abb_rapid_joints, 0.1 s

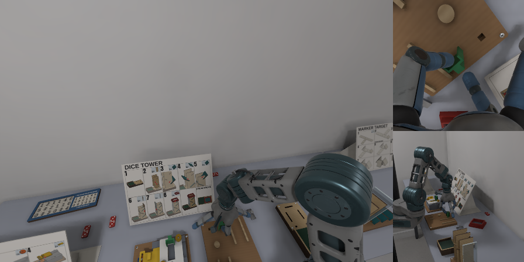R joints 38 -99 18 127 0 34 33, 343 165 62, 0 0 -100, 89 46 0, 26, tips 0 -23 157, 124 0 138, 0 23 158, -124 0 138. Torso joints 592. Base. Camera 24 188 778, 78 23 -58, 29 -96 0
MoveAbsJ [38.3,-98.6,18.1,127.4,0.0,34.3,32.8], vmax, fine, tool0;
g_MoveTo 26.1;
Set_thumb [0.0,-22.5,157.2];
Set_index [124.0,0.0,138.2];
Set_middle [0.0,22.5,157.6];
Set_ring [-123.7,0.0,138.4];
Set_torso [591.5];
Set_base [0.0,0.0,0.0];

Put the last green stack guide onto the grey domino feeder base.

MoveAbsJ [38.2,-98.6,19.6,127.8,0.0,32.3,32.9], vmax, fine, tool0;
g_MoveTo 26.5;
Set_thumb [0.0,-23.2,157.3];
Set_index [124.1,0.0,138.0];
Set_middle [0.0,22.8,157.7];
Set_ring [-124.0,0.0,138.7];
